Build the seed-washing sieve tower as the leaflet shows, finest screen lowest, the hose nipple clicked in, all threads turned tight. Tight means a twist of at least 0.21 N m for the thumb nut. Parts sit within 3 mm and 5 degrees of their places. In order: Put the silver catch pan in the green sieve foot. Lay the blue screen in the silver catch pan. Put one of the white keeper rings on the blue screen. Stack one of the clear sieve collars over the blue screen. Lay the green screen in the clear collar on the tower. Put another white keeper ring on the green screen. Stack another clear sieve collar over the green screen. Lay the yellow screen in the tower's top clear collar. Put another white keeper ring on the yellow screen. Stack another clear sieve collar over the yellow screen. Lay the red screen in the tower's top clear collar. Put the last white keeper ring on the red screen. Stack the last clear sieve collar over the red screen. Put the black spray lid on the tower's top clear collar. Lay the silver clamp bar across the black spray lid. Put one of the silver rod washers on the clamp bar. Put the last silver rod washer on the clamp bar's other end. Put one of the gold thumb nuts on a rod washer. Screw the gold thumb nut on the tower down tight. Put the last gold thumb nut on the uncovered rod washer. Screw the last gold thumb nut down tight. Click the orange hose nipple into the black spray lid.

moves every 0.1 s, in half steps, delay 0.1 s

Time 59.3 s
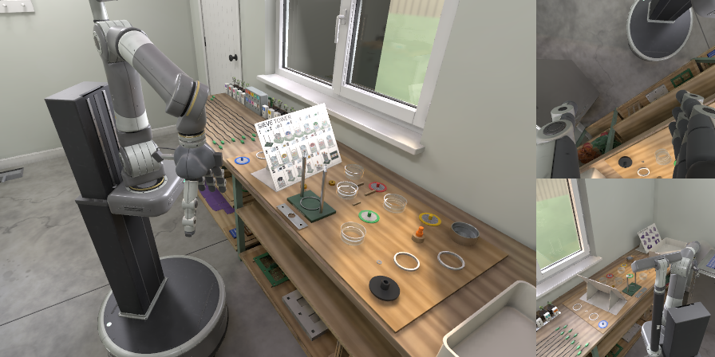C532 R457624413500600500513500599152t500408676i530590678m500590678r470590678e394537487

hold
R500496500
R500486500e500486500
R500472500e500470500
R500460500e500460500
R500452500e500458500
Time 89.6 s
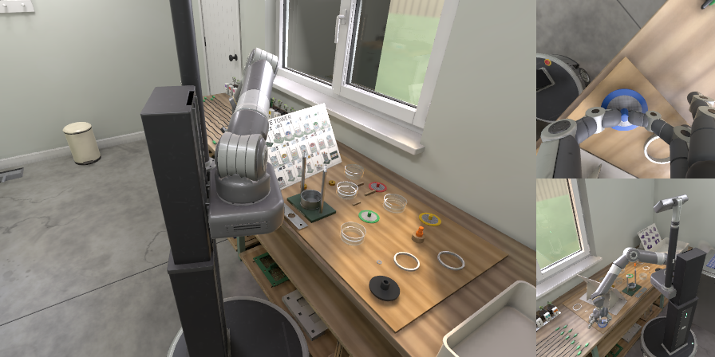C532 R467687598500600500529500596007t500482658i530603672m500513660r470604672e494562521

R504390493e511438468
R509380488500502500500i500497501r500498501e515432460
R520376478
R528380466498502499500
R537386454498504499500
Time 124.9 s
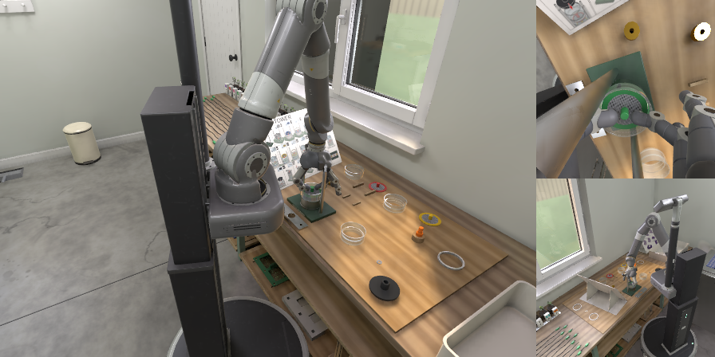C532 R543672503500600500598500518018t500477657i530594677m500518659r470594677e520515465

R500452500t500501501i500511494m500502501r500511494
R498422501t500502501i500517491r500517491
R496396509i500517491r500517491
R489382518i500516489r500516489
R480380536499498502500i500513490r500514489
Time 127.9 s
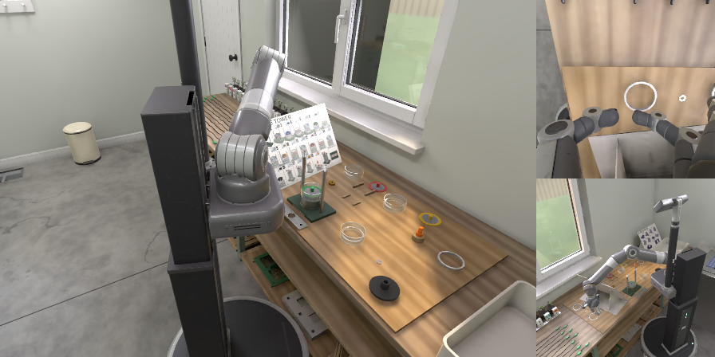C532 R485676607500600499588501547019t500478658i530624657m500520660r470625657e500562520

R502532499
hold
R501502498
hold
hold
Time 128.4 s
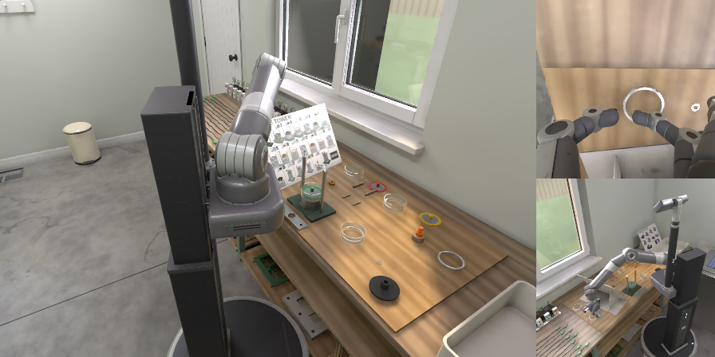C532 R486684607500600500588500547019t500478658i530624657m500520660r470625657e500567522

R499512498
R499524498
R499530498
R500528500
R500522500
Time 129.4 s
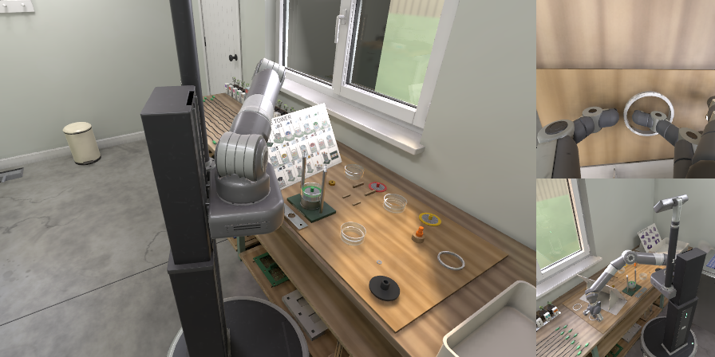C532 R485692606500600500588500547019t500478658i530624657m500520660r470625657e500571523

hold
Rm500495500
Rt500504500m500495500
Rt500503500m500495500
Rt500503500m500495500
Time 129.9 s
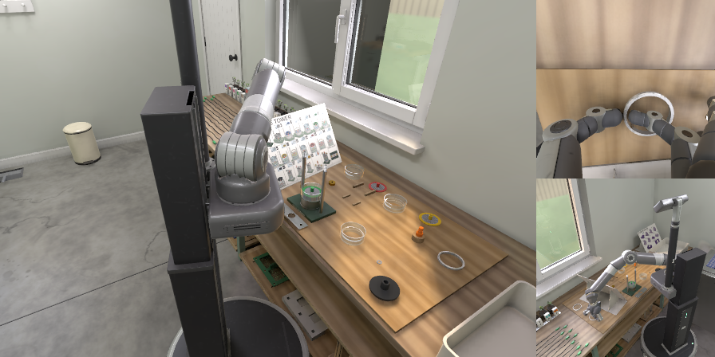C532 R485692606500600500588500547007t500483658i530624657m500514660r470625657e500571523

Rt500504500m500494500
Rt500504500m500495500
Rt500504500
Rt500500499m500498498
Rt500502498i500497503m500494496r500498502
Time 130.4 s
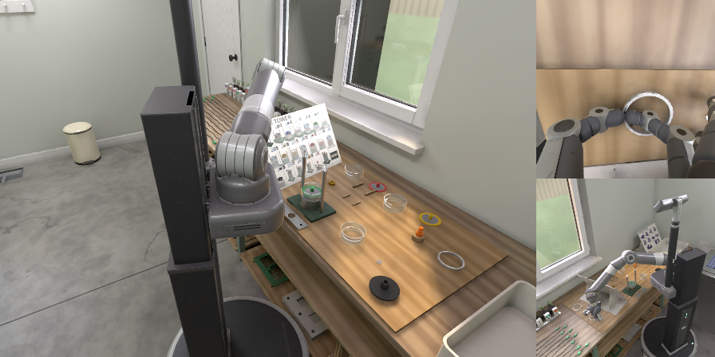C532 R485692606500600500588500547000t500487659i530624657m500509661r470625657e500571523

Ri500496504r500496504
Rt500503498i500494505r500494505
Ri500492506m500495498r500494505
Ri500492506r500495504
Rt500504498i500492506m500494497r500493505
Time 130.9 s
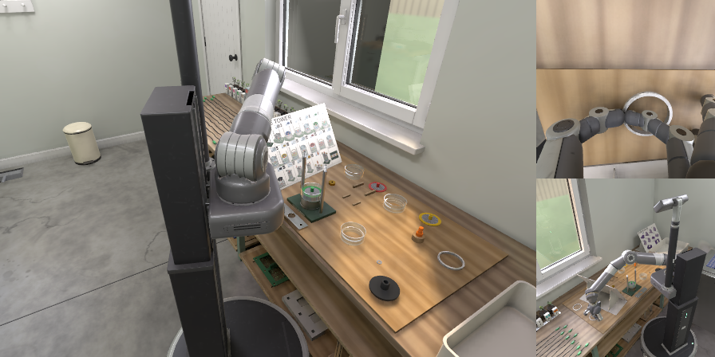C532 R485692606500600500588500547000t500487658i530617663m500507660r470619662e500571523

Ri500492505r500493505
R501494498t500505497i500492505m500493496r500492506
R499480498i500492505m500492496r500492505
R499454498t500506497i500492505r500492505
R501422498t500505497i500492504r500493504
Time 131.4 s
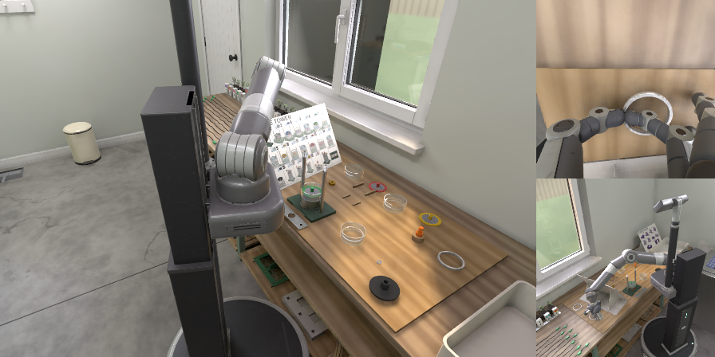C532 R485689606500600500588500547000t500487658i530608669m500507660r470609669e500570523

R503396495t500503498i500492504m500495498r500492505
R506380487i500494503m500496498r500494503
R510374478t500504498m500495497r500495502
R514374469498500499500i500496502m500494497r500497501e512422454
R518374461t500505497i500496502m500493496r500496502e514424448
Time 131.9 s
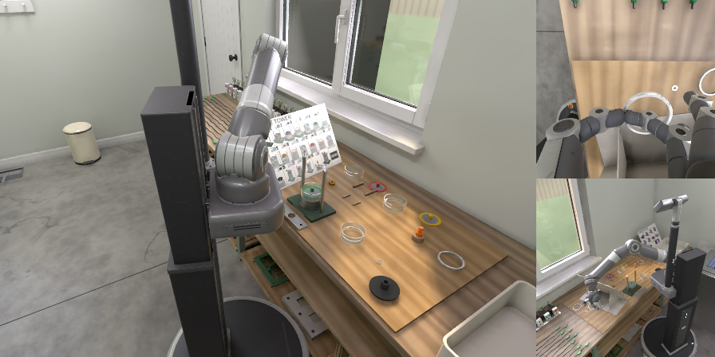C532 R487663603500600501588500547000t500487658i530600673m500507660r470600674e501551514

R522378456i500496502m500492496r500496502
R521380450t500506496m500491495
R524382446
R529390437i500499501
R535404422498498501500r500499500
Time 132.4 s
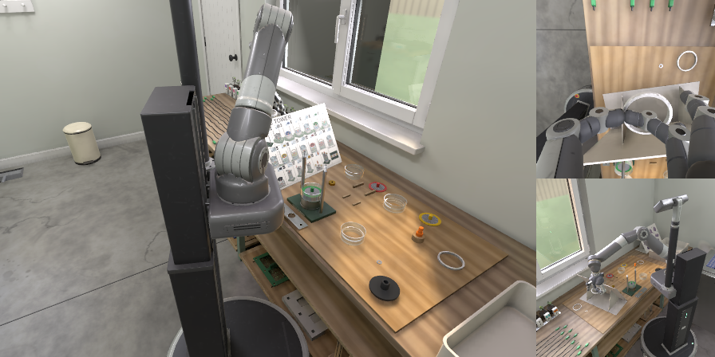C532 R493626589500600501588500547000t500487658i530595675m500507660r470596676e503530497

R543428406
R551458392498498499500
R553484384
R554502380496498499500
R554512380
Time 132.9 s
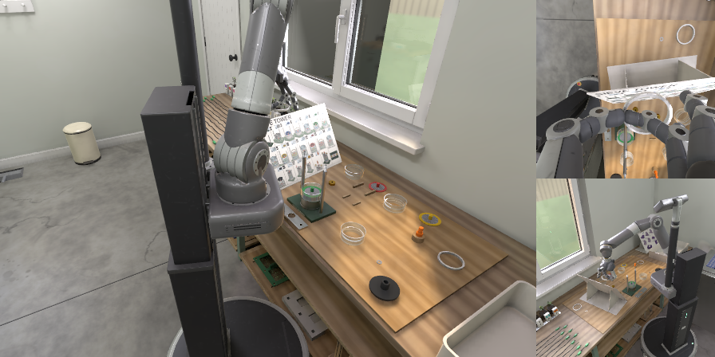C532 R506613562500600501588499548000t500487658i530595676m500507660r470595676e503512471

R556514380498498501500
R556514380
R556514382498498499500
R554516382
R554516382
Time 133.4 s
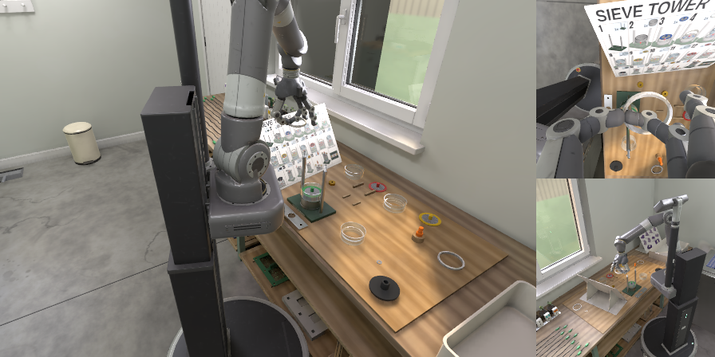C532 R521617529500600501587500550000t500487658i530595676m500507660r470595676e493503447

R552526388
R548546397498498499500
R539572415
R528596441
R517614467
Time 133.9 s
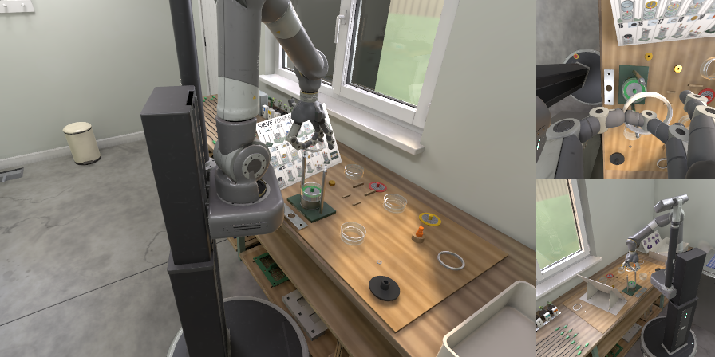C532 R533630502499600501586500550000t500487658i530595676m500507660r470595676e486501437

R508626486
R501622496
R498610501
R497586503
R499558504
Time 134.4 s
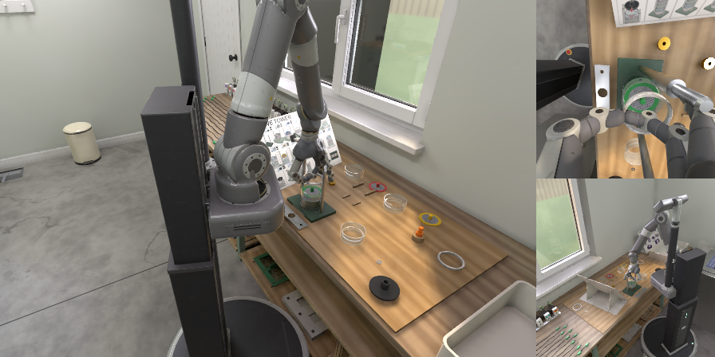C532 R535662498499600499586501550000t500487658i530595676m500507660r470595676e508507453

R499530502
hold
R500502500t500506497m500492496
Rt500504498m500495498
Rt500503498i500503499m500496498r500503499
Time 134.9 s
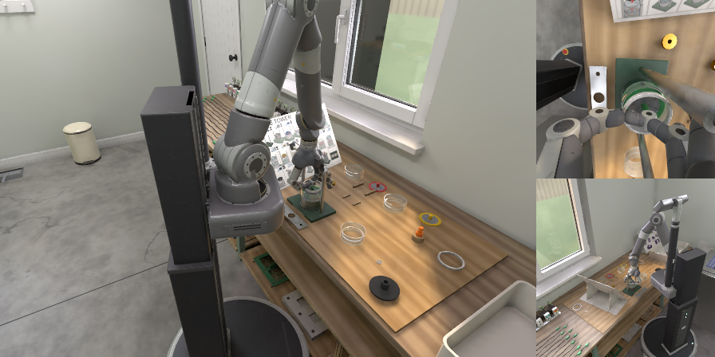C532 R535668499500600500586500550000t500487658i530595676m500507660r470595676e514511459

R499500502i500505498r500505498
R498504501i500505497r500506498
R498510499i500504498r500504498
R500510500
R500510500
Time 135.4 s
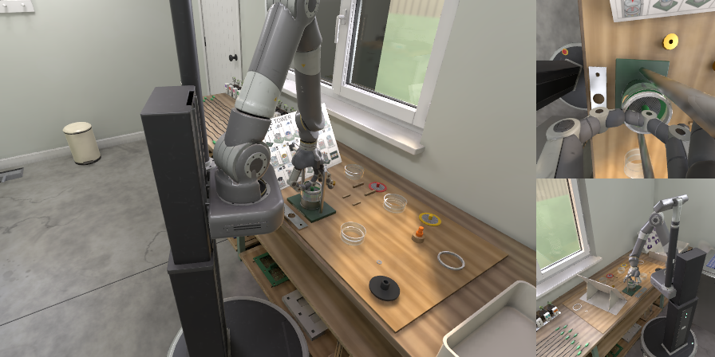C532 R535669499500600500586500550000t500487658i530600674m500507660r470601674e515511460

R500508500i500501499r500502499
R500506500t500502499m500498499r500501500
Rt500500501i500499500m500499500r500499500
Rt500498500m500502500
Rt500495500i500504498m500506500r500503498
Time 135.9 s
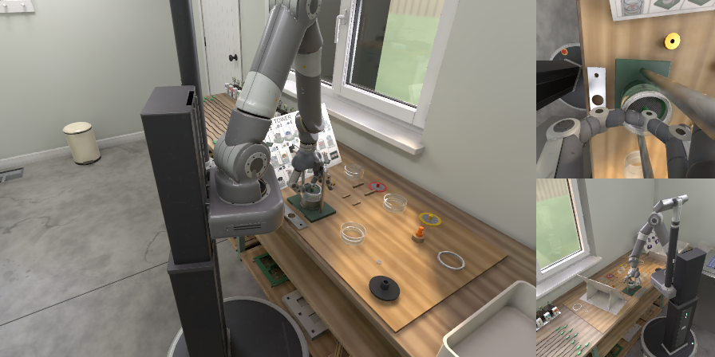C532 R535671499500600500586500550000t500487658i530601673m500507661r470601673e516512462

Rt500492500i500514492m500510499r500513493
Rt500494500i500518489r500515491
Rt500495500i500517489m500506500r500515490
Rt500498500i500511491m500504501r500513490
Rm500503501
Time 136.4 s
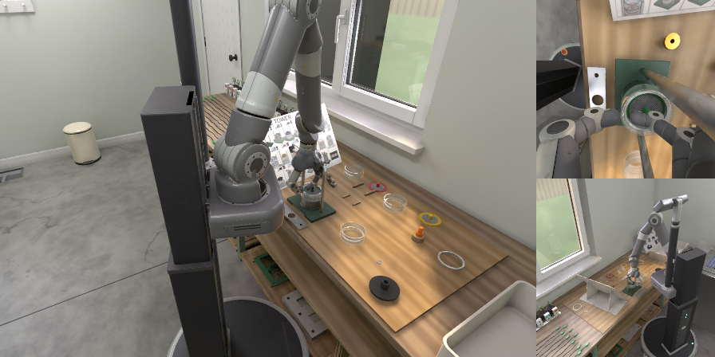C532 R535671499500600500586500550013t500480658i530620661m500517660r470616664e516512462

Rt500501500i500504496r500506495
Ri500503497
Rt500501500i500503497m500502501
Ri500503497r500501499
Ri500503497
Ri500507494
R500492500
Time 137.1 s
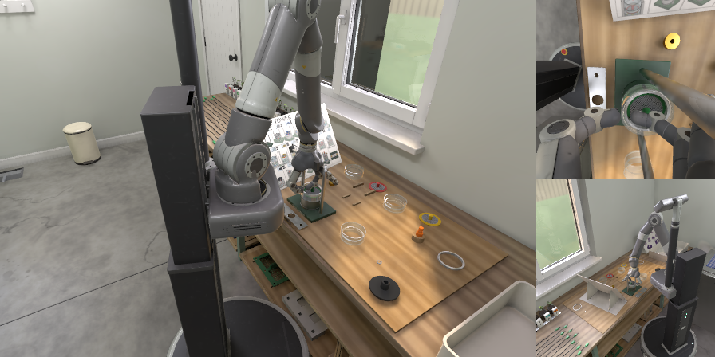C532 R535671499500600500586500550014t500480658i530617663m500518660r470624657e516512462

R500478500
R501454496t500491500m500509500
R503426495t500483500m500516499
R511402489t500481507m500523512
R518386480t500476517m500524517
